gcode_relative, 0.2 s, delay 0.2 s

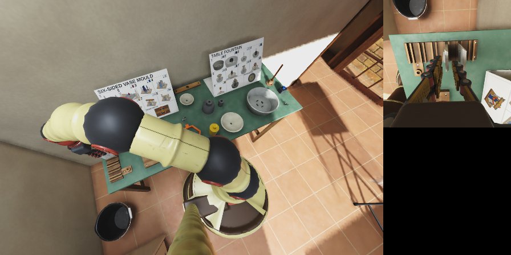R 357 599 146, 0 1 -100, 99 16 0, 21. Camera 34 183 903, 40 -11 -91, -26 -97 1

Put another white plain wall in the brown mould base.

G91 G1 X-0.1 Y0.5 Z-11.1
